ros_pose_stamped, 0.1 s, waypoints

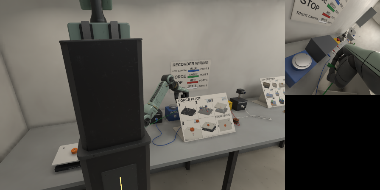R 340 -585 1007, -6 -14 -99, 18 -98 13, 2, tips 24 40 129, 26 66 130, 8 54 76, -14 52 68. Base. Camera -604 28 1480, 90 -27 -34, -30 -95 -3
pose: {position: {x: 0.3402, y: -0.5848, z: 1.0073}, orientation: {x: 0.993, y: 0.086, z: -0.036, w: 0.066}}
gripper: {position: 0.0015}
thumb: {thumb_x: 0.0237, thumb_y: 0.0395, thumb_z: 0.1286}
index: {index_x: 0.0258, index_y: 0.0664, index_z: 0.1302}
middle: {middle_x: 0.0083, middle_y: 0.0539, middle_z: 0.0757}
ring: {ring_x: -0.0142, ring_y: 0.0521, ring_z: 0.0677}
base: {forward: 0.0000, left: 0.0000, turn_left: 0.000}

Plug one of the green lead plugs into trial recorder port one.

pose: {position: {x: 0.3319, y: -0.6307, z: 0.9517}, orientation: {x: 0.992, y: -0.002, z: -0.075, w: 0.106}}
gripper: {position: 0.0000}
thumb: {thumb_x: 0.0246, thumb_y: 0.0469, thumb_z: 0.1258}
index: {index_x: 0.0266, index_y: 0.0592, index_z: 0.1266}
middle: {middle_x: 0.0083, middle_y: 0.0531, middle_z: 0.0763}
ring: {ring_x: -0.0138, ring_y: 0.0515, ring_z: 0.0680}
